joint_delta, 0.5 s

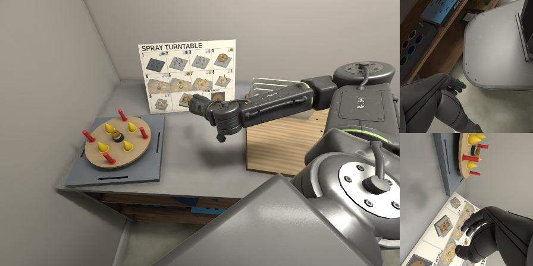R joints 90 74 -112 139 4 -66 25, 486 -283 979, 61 -60 -52, 70 71 0, 25, tips 12 21 104, 20 58 105, 5 58 105, -8 34 55, -18 33 50. L joints 13 35 -106 61 -12 -19 64, 110 257 432, -30 35 -89, -57 68 46, 81, tips 13 10 103, 18 -89 104, 3 -90 105, -11 -90 102, -24 -88 86. Torso joints 712. Base. Head -32 52. Camera 115 -41 1376, 52 -33 -79, -53 -85 0

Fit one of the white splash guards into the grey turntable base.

R515537510494563499504501t500500500m500500500r500500499l500500500 L500500500499500500500500 B500500500
